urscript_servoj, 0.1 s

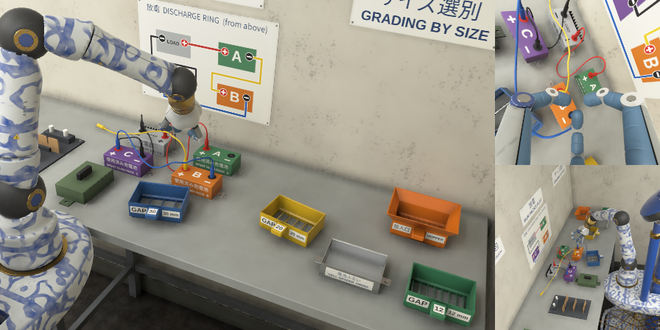R joints 3 8 -41 114 51 55 -20, 479 -178 1035, 56 25 -79, 58 -80 15, 21, tips 0 -19 133, 16 9 132, -16 9 133. Torso joints 474. Base. Camera -566 -753 1690, 79 30 -54, 39 -92 6
servoj([0.0557, 0.1328, -0.7090, 1.9975, 0.8859, 0.9641, -0.3537])
rq_move(217)
set_thumb([0.000, -0.019, 0.133])
set_index([0.016, 0.009, 0.132])
set_middle([-0.016, 0.009, 0.133])
set_torso([0.474])
set_base([0.000, 0.000, 0.0000])

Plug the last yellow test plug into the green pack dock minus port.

servoj([-0.0308, 0.1026, -0.6619, 1.9314, 0.7095, 0.9460, -0.3324])
rq_move(216)
set_base([0.000, 0.000, -0.0003])
